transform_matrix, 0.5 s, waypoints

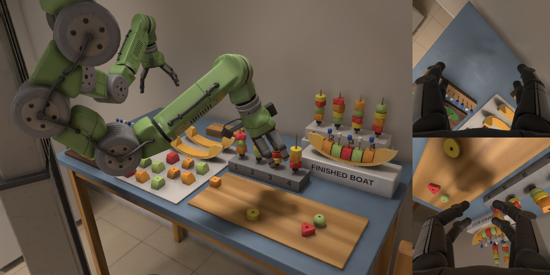R 469 -227 143, 39 -7 -92, 18 98 0, 41, tips 19 -28 146, 18 28 146, -18 28 146, -18 -28 147. L 362 479 175, 15 14 -98, 94 -31 10, 126, tips 18 74 147, 18 -74 147, -18 -74 147, -18 74 147. Base. Camera 37 -910 583, 31 85 -43, 92 -38 -8
right matrix: -0.902 0.185 0.390 0.469 0.171 0.983 -0.069 -0.227 -0.396 0.004 -0.918 0.143; gripper: 0.041; thumb: 0.019 -0.028 0.146; index: 0.018 0.028 0.146; middle: -0.018 0.028 0.146; ring: -0.018 -0.028 0.147
left matrix: 0.292 0.945 0.148 0.362 0.939 -0.313 0.142 0.479 0.180 0.098 -0.979 0.175; gripper: 0.126; thumb: 0.018 0.074 0.147; index: 0.018 -0.074 0.147; middle: -0.018 -0.074 0.147; ring: -0.018 0.074 0.147
base: 0.000 0.000 0.000

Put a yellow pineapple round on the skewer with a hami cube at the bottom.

right matrix: -0.660 0.695 0.285 0.381 0.639 0.719 -0.272 -0.273 -0.394 0.003 -0.919 0.071; index: 0.018 0.029 0.146; ring: -0.018 -0.028 0.146
left matrix: 0.293 0.945 0.148 0.362 0.939 -0.313 0.141 0.478 0.180 0.098 -0.979 0.175
